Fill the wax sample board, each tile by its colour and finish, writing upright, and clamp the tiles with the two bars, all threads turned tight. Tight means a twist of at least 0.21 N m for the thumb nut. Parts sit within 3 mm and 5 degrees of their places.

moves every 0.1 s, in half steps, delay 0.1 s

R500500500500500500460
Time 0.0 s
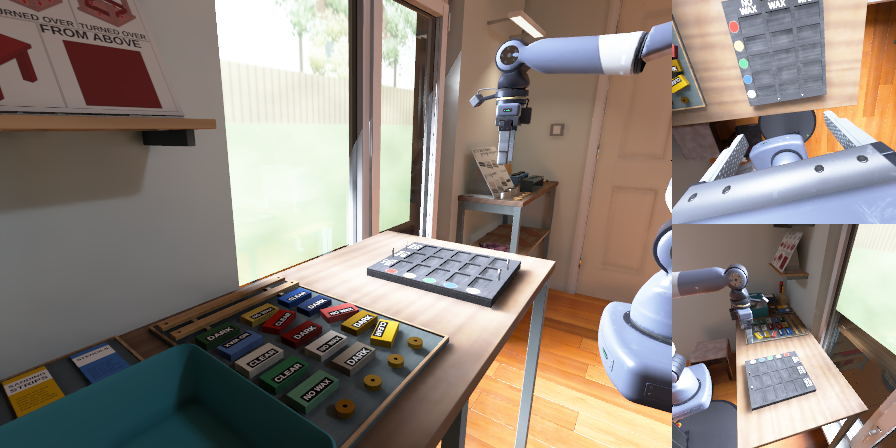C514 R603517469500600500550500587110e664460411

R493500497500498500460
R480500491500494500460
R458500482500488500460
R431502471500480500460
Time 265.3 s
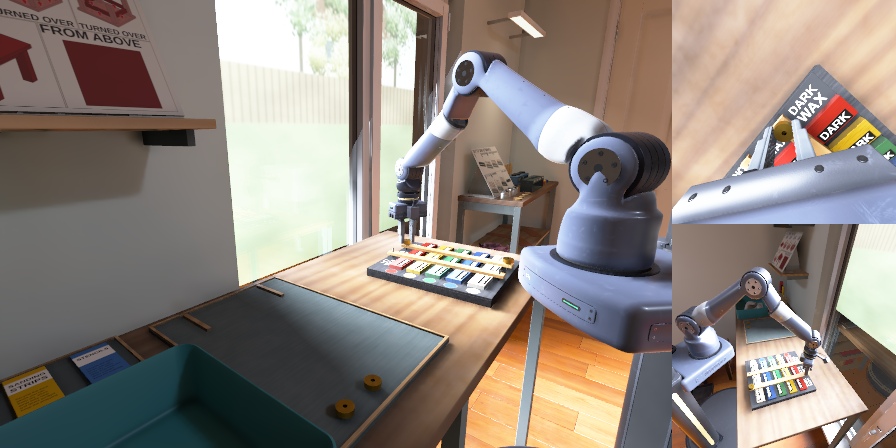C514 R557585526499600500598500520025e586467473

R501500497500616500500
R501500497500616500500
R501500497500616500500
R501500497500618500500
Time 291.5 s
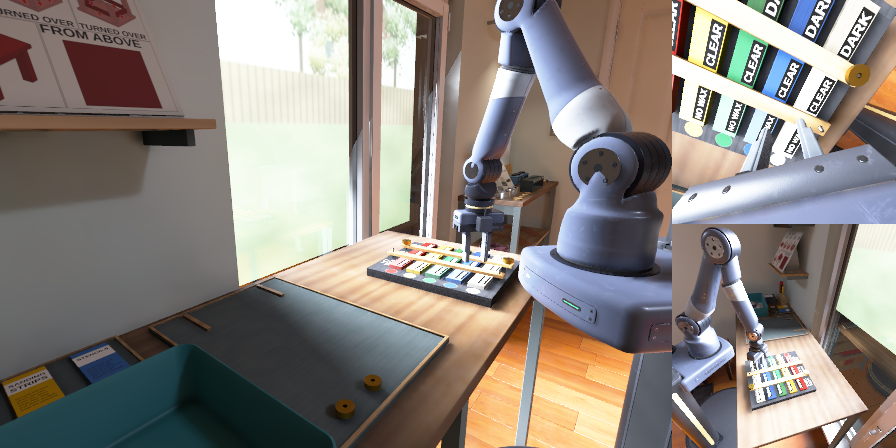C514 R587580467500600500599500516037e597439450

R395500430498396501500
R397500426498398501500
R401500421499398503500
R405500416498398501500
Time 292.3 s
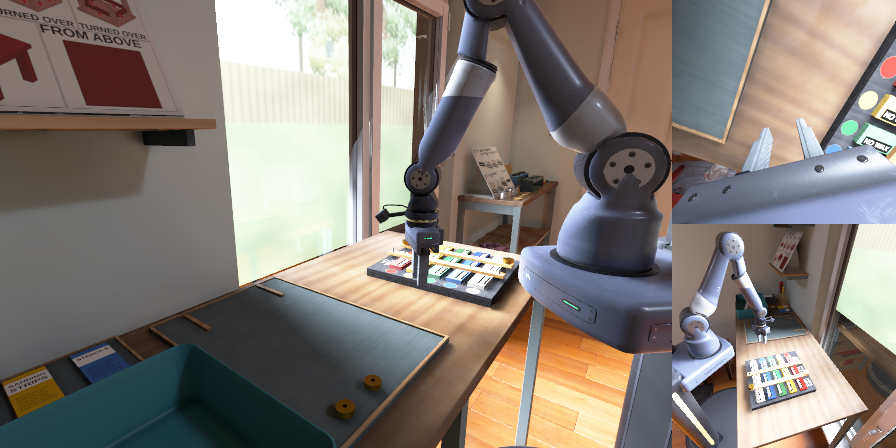C514 R545580434501600500487500599037e571442424

R431500397498398501500
R436500394498398501500
R442500392498398501500
R448498386498398501500
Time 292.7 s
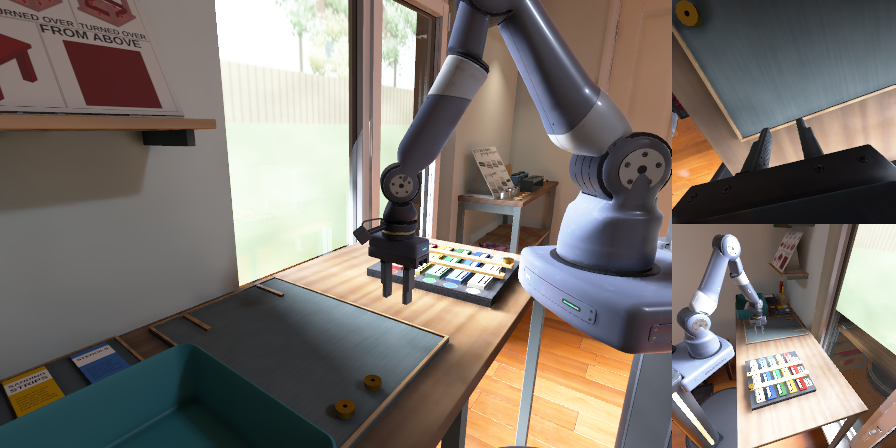C514 R529580411500600501422500562037e564444409

R455498391497402499500
R464500397499410498500
R471500407498420501500
R478506419498432501500
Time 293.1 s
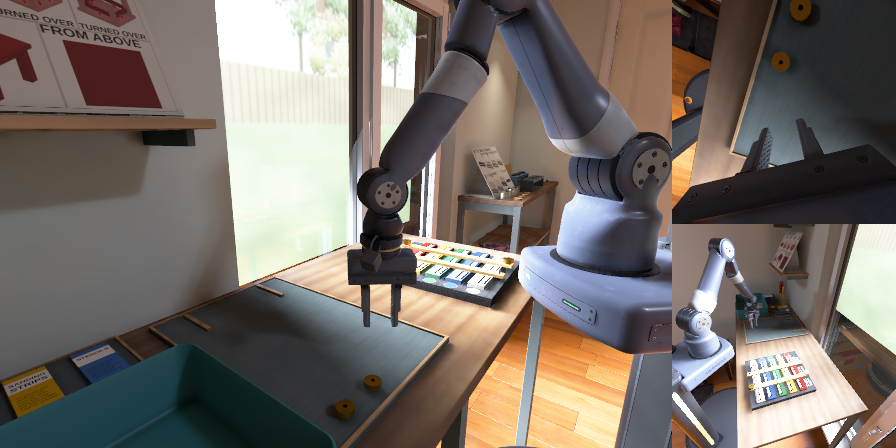C514 R519580387501600501400501493037e561448394

R485514433498442501500
R490524447498454501500
R492528462498468501500
R495526477500480500500
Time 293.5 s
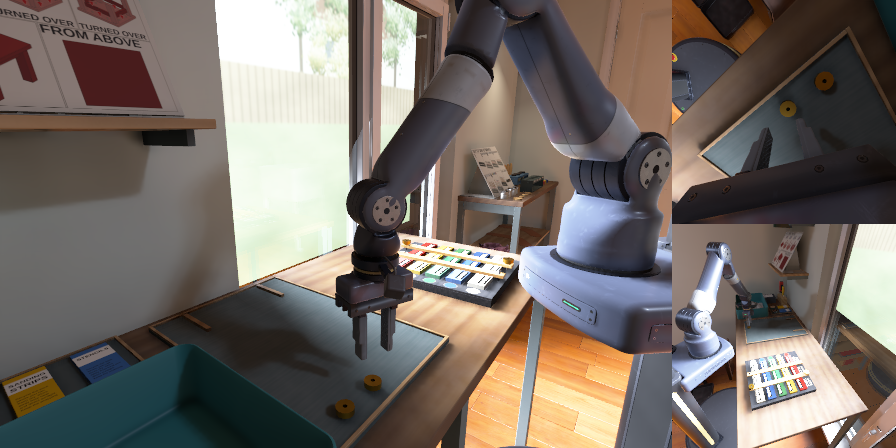C514 R515584371500600500413500450037e558453385

R499518491500490500500
R501510497
hold
R503500501
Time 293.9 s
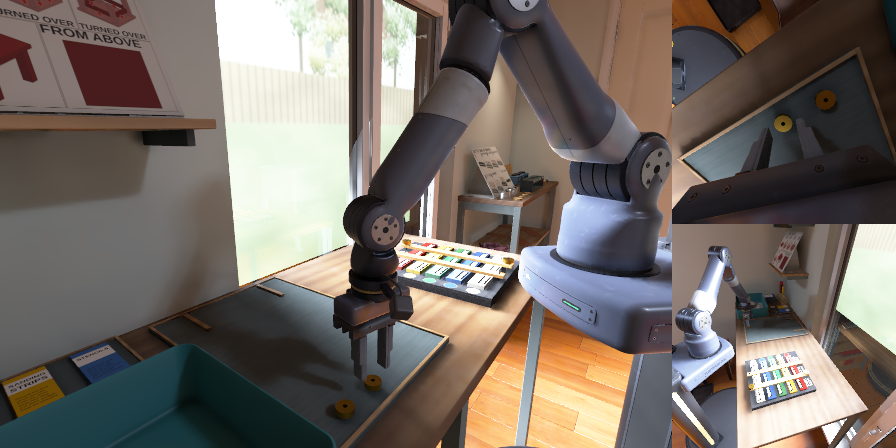C514 R515588368500600501419500441037e556456382

hold
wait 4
R502498503
R503498505
hold
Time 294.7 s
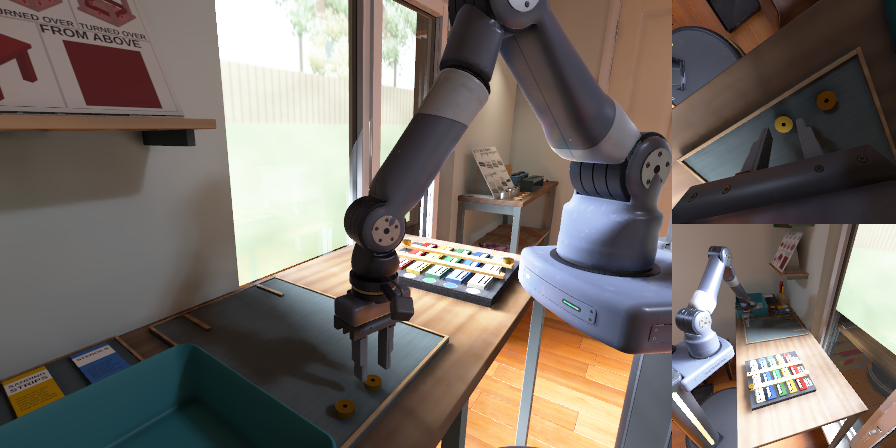C514 R515588368500600500419500442037e556456382

R501498502
hold
R501500502
R501508502
R501518502
R501522502
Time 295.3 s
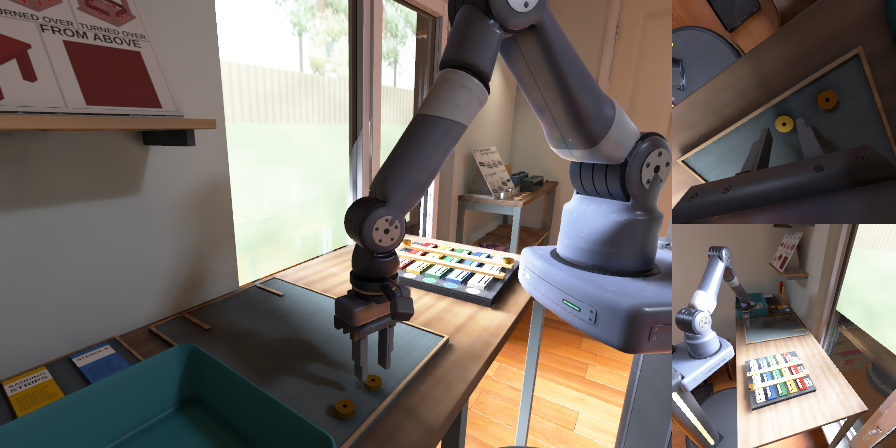C514 R515589368500600500419500442037e555457382

R501522502
R501516502
R501510502
hold
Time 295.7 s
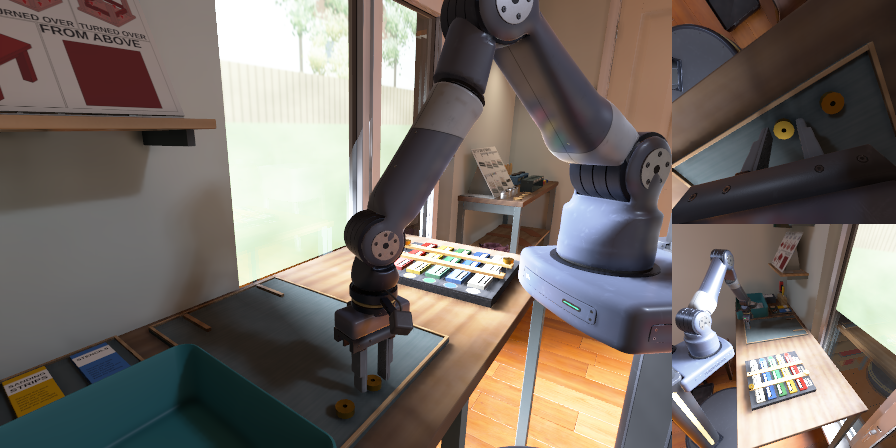C514 R515594368500600500419500442037e553460381

hold
R503498501498500501478
hold
R501498502500500500500
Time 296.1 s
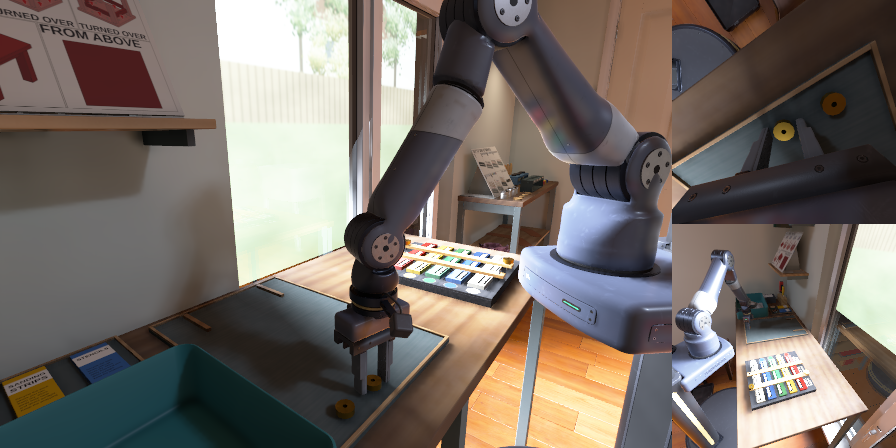C514 R515594368500600500419500442036e553460381

hold
hold
hold
R501490502500500500490
R502476506
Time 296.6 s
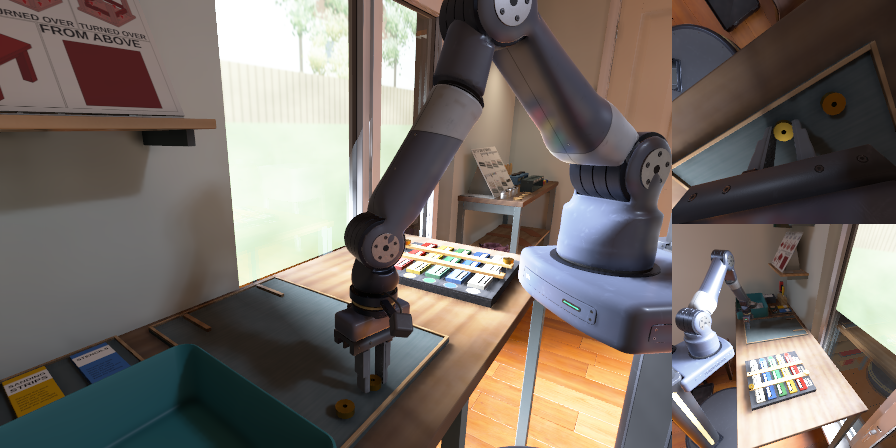C514 R515594368500600500419500442026e553460381

R502456522500502500500
R505442544500504500500
R507442577500508500500
R514452603500512500500
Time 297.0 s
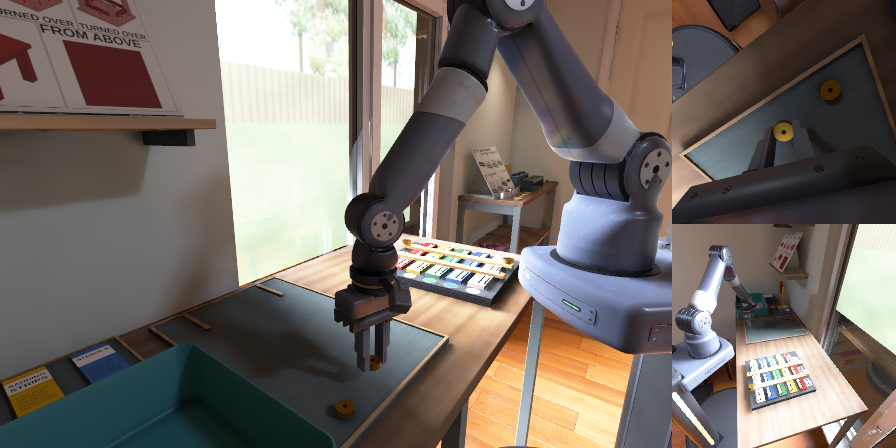C514 R515584375500600500418500443026e558452389

R523468621500514500500
R535484627500516500500
R548496626502516499500
R558500619502514499500
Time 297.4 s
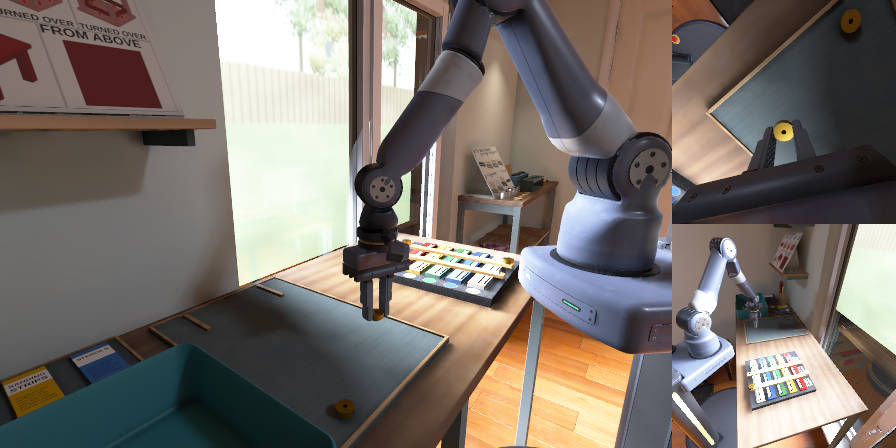C514 R520579398500600499412499452025e562446401

R570500615502514499500
R577498607500516500500
R590500602500516500500
R598500596503516501500
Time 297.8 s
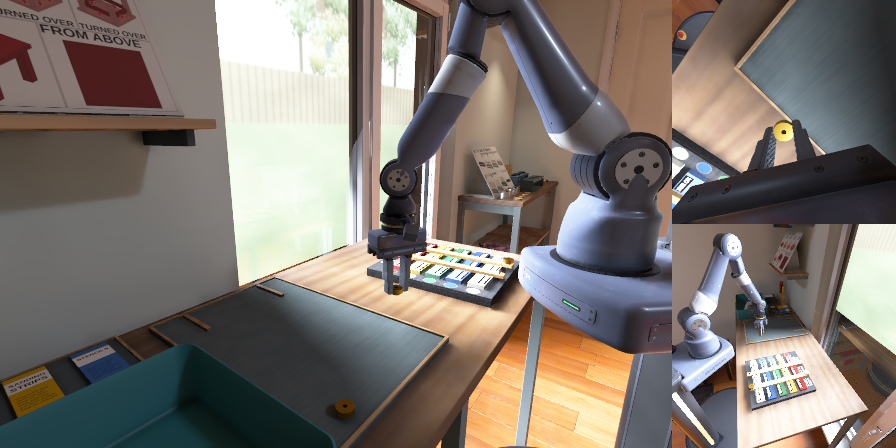C514 R534579423500600499408500462025e568442416

R603500586502514499500
R610500581502514499500
R615500571502516499500
R617498562502516499500
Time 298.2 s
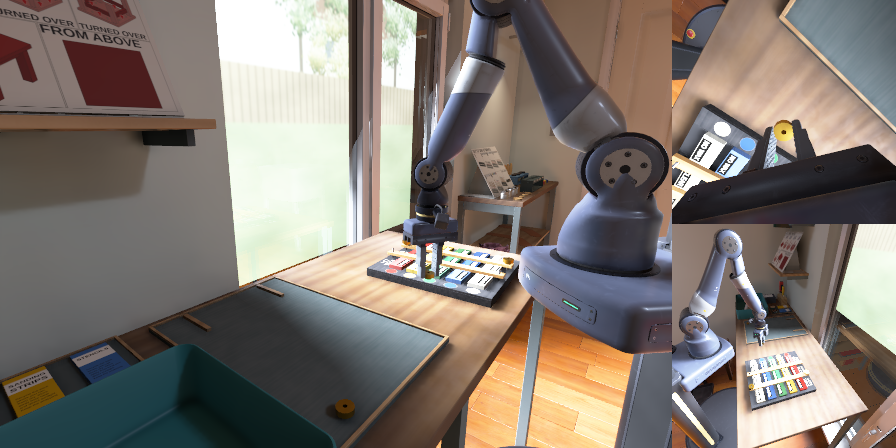C514 R556579443500600499404499473025e578439431

R619500559502514499500
R618500553502514499500
R608500542502512499500
R596500533501512497500
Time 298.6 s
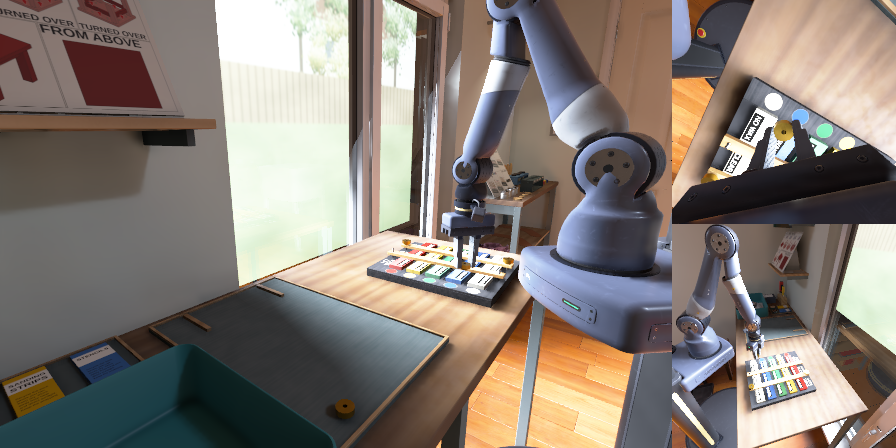C514 R581579455499600500401499484025e592437443

R581500526501510497500
R565500520502506499500
R548502514502504499500
R533502510499504498500
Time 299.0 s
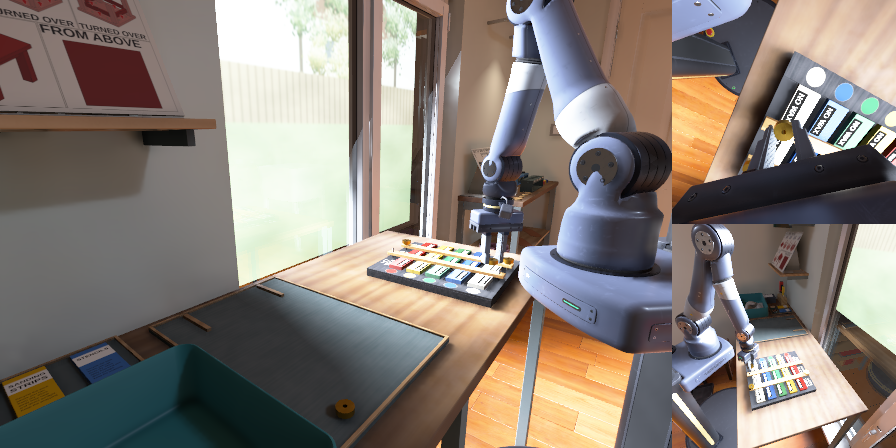C514 R599579461499600500400499491026e605436449

R518506505
R507510503
R500512500
R500508500
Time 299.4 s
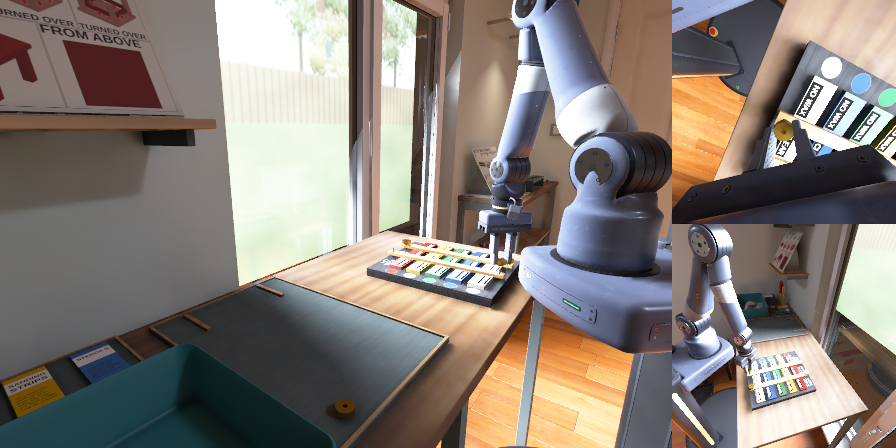C514 R604580463500600500400500493026e608438452

hold
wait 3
R499500498
R498500497
hold
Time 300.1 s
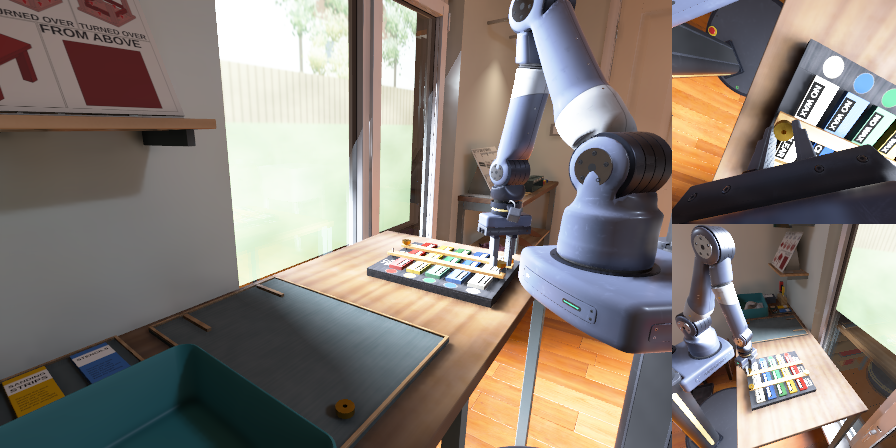C514 R604581463500600500400500493025e607438453

R499500498
hold
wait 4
R500502500
R500504500501500502500
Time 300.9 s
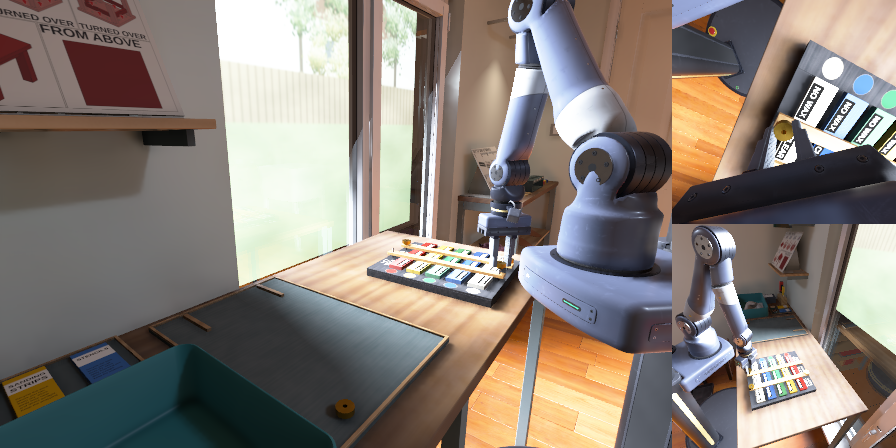C514 R604581462500600500400500493025e607439453

R501504502
R500502500
R500502500
R500504500
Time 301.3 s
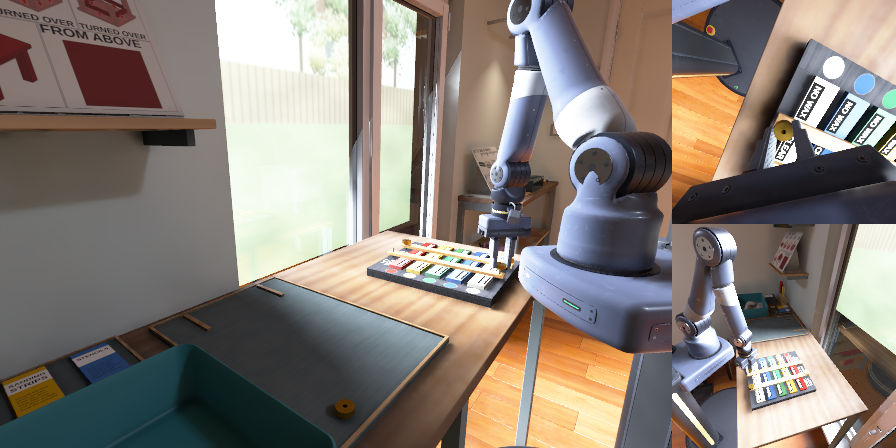C514 R604582463499600500400499493025e607439454

R500506500
R499506498
hold
hold
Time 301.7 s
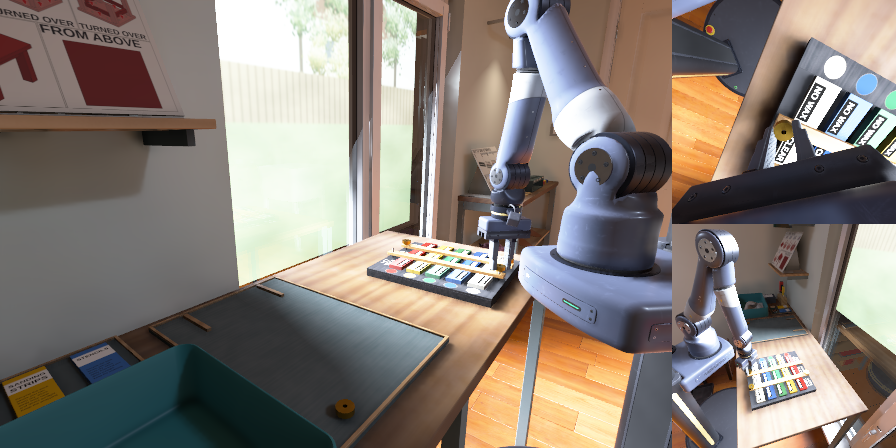C514 R604584463499600500400499493025e606440456

hold
R500502500
R500506500
R500506500
R500504500
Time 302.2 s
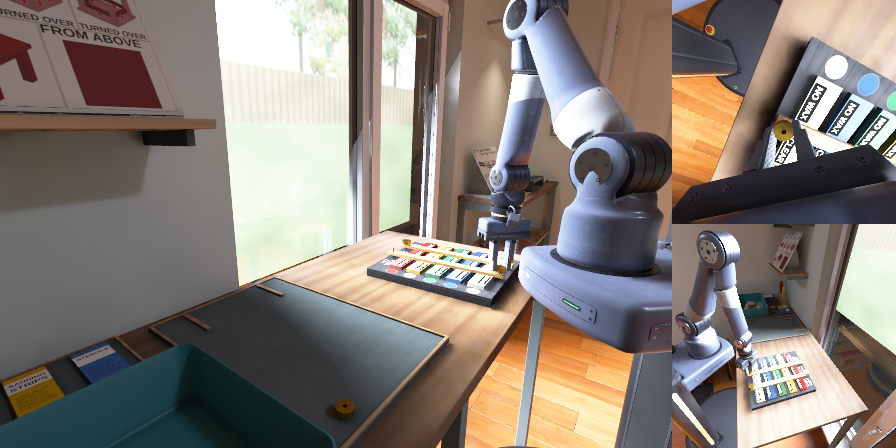C514 R604584463499600500400499493026e606441457

hold
R499504498500506500500
R499504498500546500500
R499504498500590500500
R499504498500610500500
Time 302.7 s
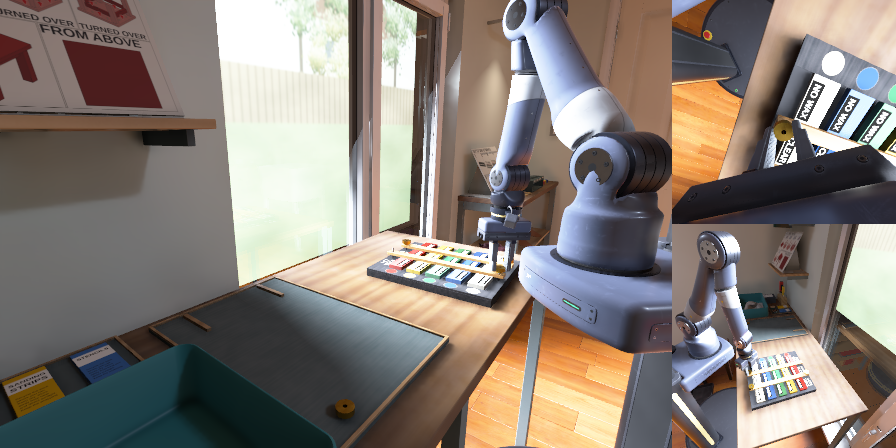C514 R604584463500600500400500508025e606441457

R499504498500616500500
R499502498500616500500
R499502498500614500500
R499502498500616500500
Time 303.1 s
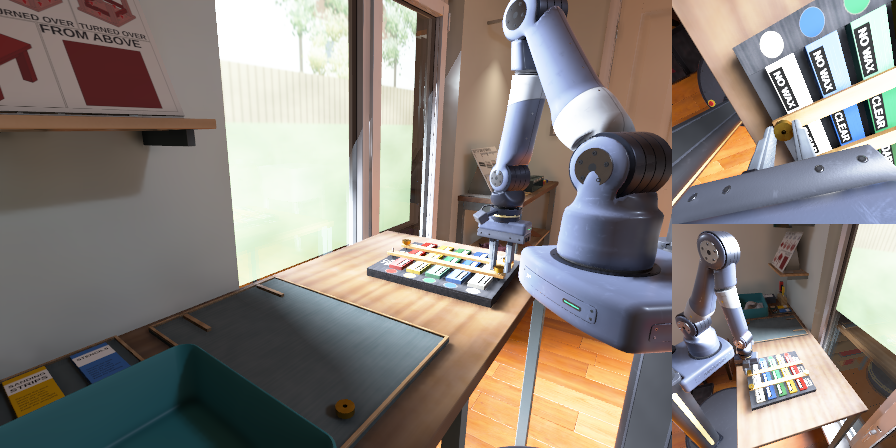C514 R604584463500600500439499579025e606441457

R499502498500614500500
R499502498498614501500
R499502498498614501500
R499502498500616500500
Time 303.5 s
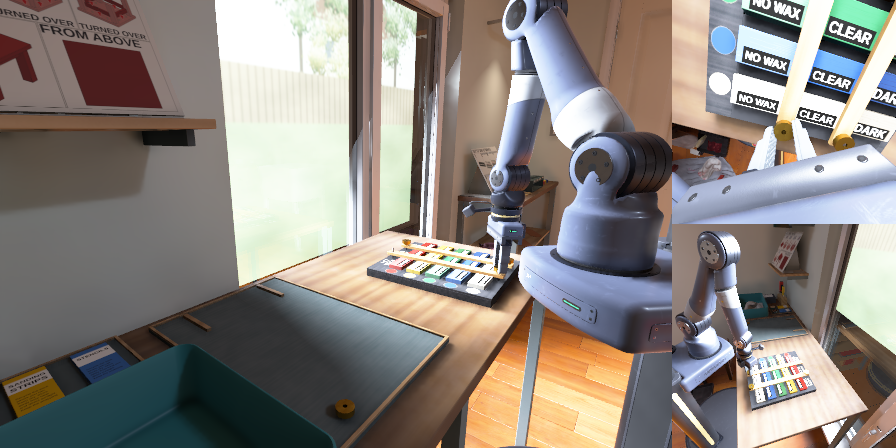C514 R604585463500600500520500598025e606441457

R499502498500614500500
R497502499500614500500
R497502499500616500500
R498502501500614500500
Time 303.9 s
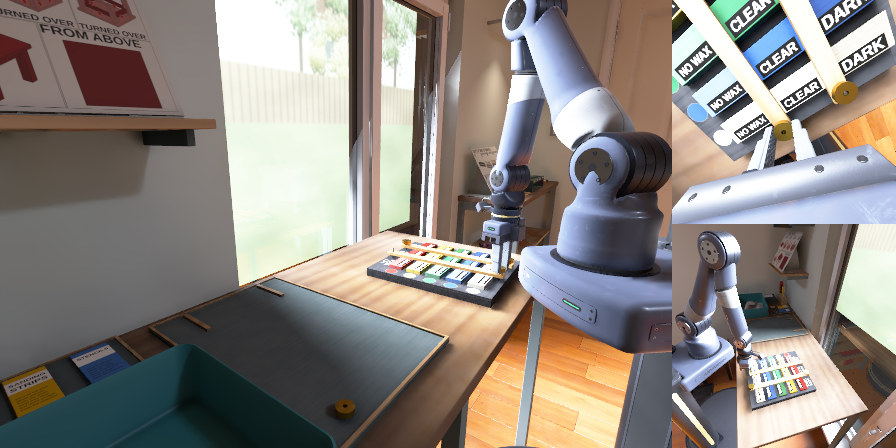C514 R604585462500600500588500548025e606441457

R498502501500616500500
R500502500500614500500
R500502500500616500500
R500502500500616500500
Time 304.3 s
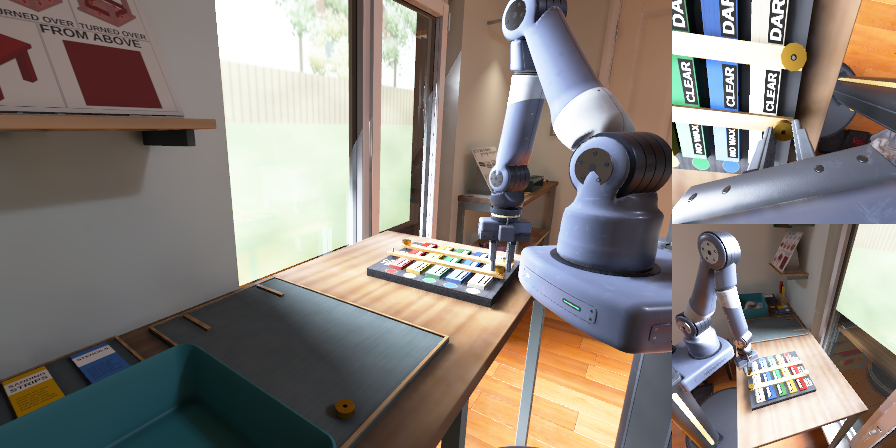C514 R604585462500600500594500466025e606441457

R500502500500614500500
R500502500500614500500
R500502500500616500500
R500502500500614500500
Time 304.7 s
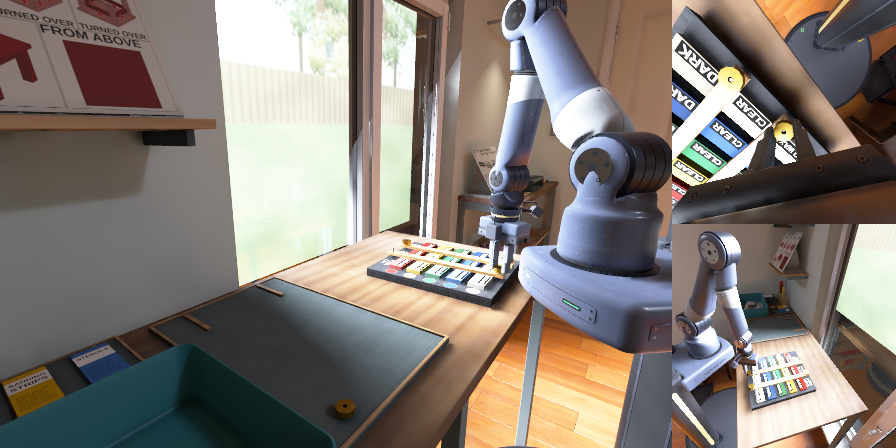C514 R604585462500600500535500406025e606441457

R500502500500616500500
R500502500500616500500
R500502500500612500500
R500502500500592500500
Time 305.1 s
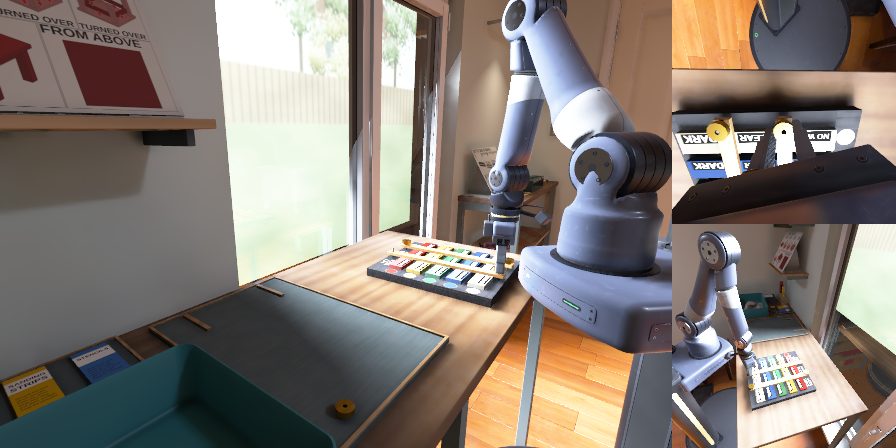C514 R604585463500600500452500412025e606442457

R500502500500568500510
R500502500500538500508
R500502500500514500500
hold
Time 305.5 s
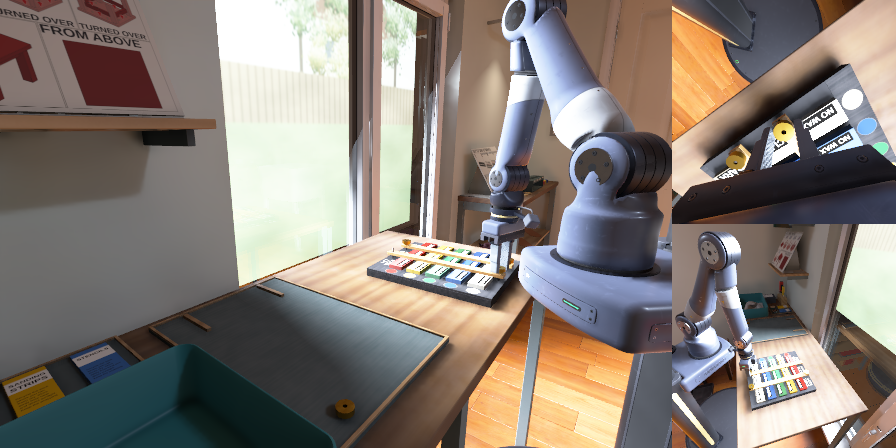C514 R604585463500600500415500447033e606442458

hold
hold
R499500498500452500500
R501498497500402500500
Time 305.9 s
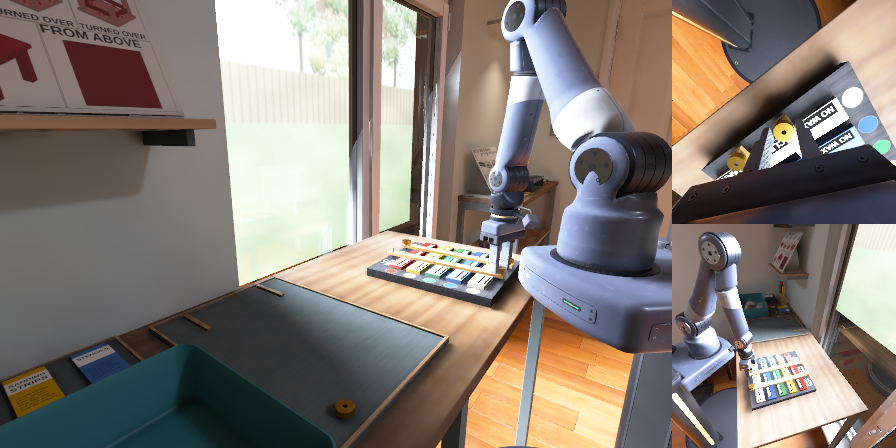C514 R604585463500600500417500444033e606442458

R502498499500386500500
R500500500500384500500
R500500500500384500500
R499500498500384500500
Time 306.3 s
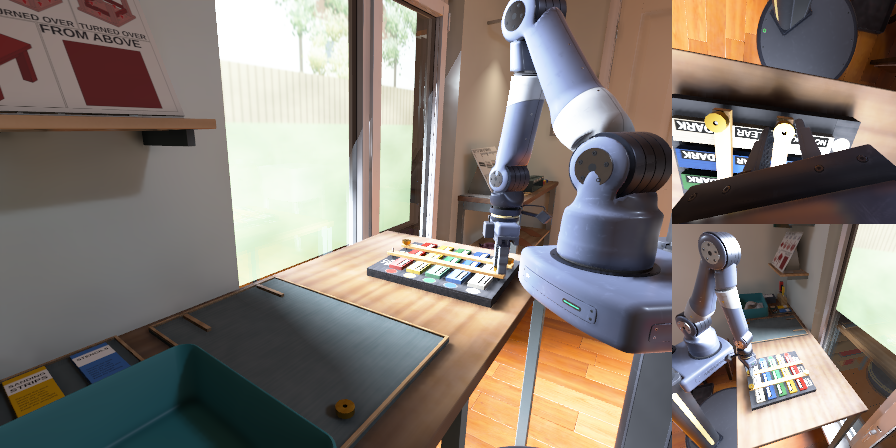C514 R604585463500600500488500401033e606442457

R499500498500384500500
R500500500500386500500
R500500500500382500500
R500500500500384500500
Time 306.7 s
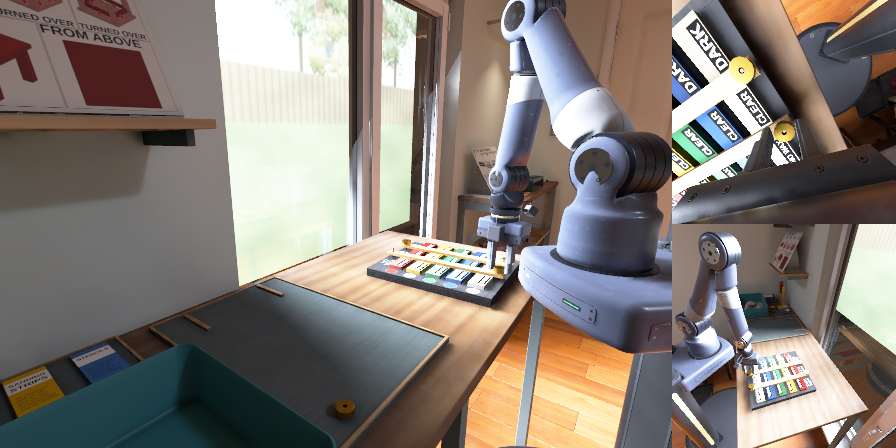C514 R604585463500600500569500428033e605442457

R500500500500384500500
R500498500500384500500
R499498498500384500500
R501500497500382500500
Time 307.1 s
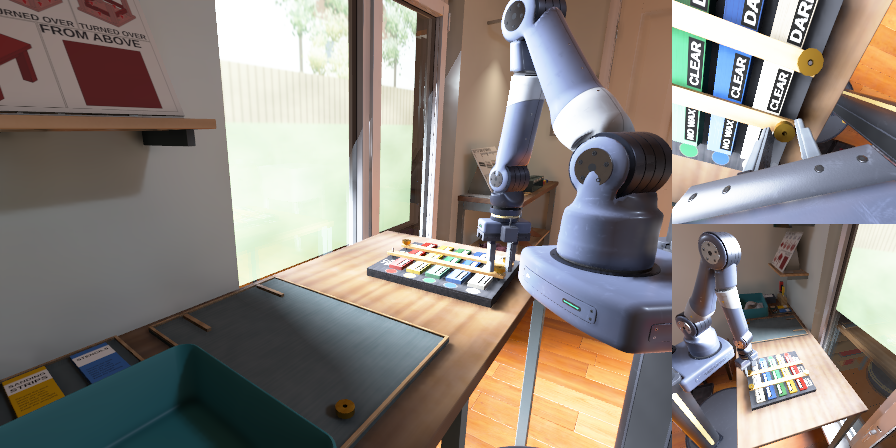C514 R604585463500600501600500507033e605442457

R502500499500384500500
R500500500500384500500
R500500500500384500500
R500500500500384500500
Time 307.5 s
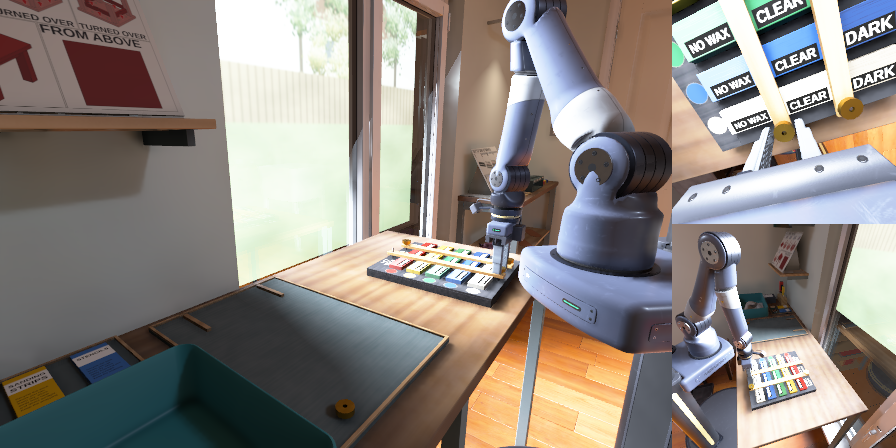C514 R604585463499600500557500582033e606442457

R500500500500386500500
R500500500500384500500
R500500500502382499500
R500498500502384499500
